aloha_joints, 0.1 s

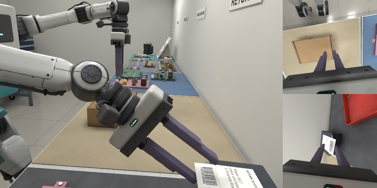R joints 89 28 -107 51 -117 28 136, 824 -274 94, 82 2 -57, -57 -1 -82, 45. L joints 110 38 -103 82 -74 91 48, 527 226 158, 0 0 -100, -9 100 0, 27. Torso joints 293. Base. Camera 762 -622 332, -15 94 -29, 98 17 4
[1.922, 0.659, -1.800, 1.429, -1.295, 1.596, 0.836, 0.21, 1.557, 0.486, -1.860, 0.887, -2.047, 0.491, 2.378, 0.35, 0.293, 0.000, 0.000, 0.000]

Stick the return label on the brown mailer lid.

[1.922, 0.659, -1.800, 1.429, -1.295, 1.596, 0.836, 0.21, 1.557, 0.487, -1.860, 0.889, -2.049, 0.492, 2.380, 0.04, 0.293, 0.000, 0.000, 0.000]
